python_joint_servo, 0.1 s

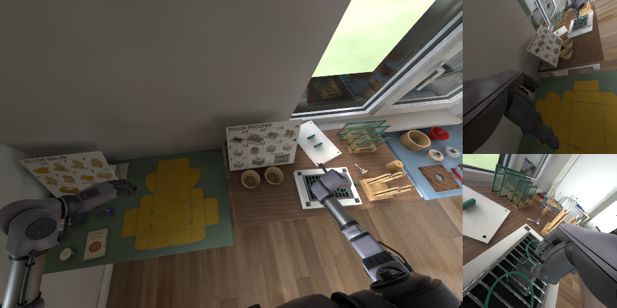R joints -17 35 87 -10 -77 106, 293 -616 988, 1 -11 -99, -7 -99 11, 22, tips 15 29 124, 22 66 125, 5 65 125, -11 40 61, -27 39 55. L joints 6 51 121 78 -82 -32, 435 338 1214, 0 0 -100, -50 87 0, 96, tips 15 12 123, 26 -105 124, 5 -106 125, -16 -106 122, -40 -102 103. Torso joints 709. Base. Head -17 63. Camera 220 -19 1802, 43 -14 -89, -30 -95 0
right.servo_j([-0.293, 0.605, 1.526, -0.167, -1.348, 1.842])
right.gripper.move(0.022)
right.move_thumb(0.015, 0.029, 0.124)
right.move_index(0.022, 0.066, 0.125)
right.move_middle(0.005, 0.065, 0.125)
right.move_ring(-0.011, 0.040, 0.061)
right.move_little(-0.027, 0.039, 0.055)
left.servo_j([0.096, 0.891, 2.106, 1.359, -1.435, -0.550])
left.gripper.move(0.096)
left.move_thumb(0.015, 0.012, 0.123)
left.move_index(0.026, -0.105, 0.124)
left.move_middle(0.005, -0.106, 0.125)
left.move_ring(-0.016, -0.106, 0.122)
left.move_little(-0.040, -0.102, 0.103)
torso.move(0.709)
base.move(0.000, 0.000, 0.000)
head.move(-0.301, 1.100)

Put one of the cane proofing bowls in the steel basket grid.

right.servo_j([-0.339, 0.597, 1.638, -0.157, -1.250, 1.611])
right.gripper.move(0.023)
right.move_thumb(0.015, 0.028, 0.124)
right.move_index(0.023, 0.066, 0.125)
right.move_middle(0.005, 0.066, 0.125)
right.move_ring(-0.012, 0.040, 0.065)
right.move_little(-0.027, 0.038, 0.059)
left.servo_j([0.097, 0.890, 2.107, 1.358, -1.436, -0.549])
head.move(-0.298, 1.100)
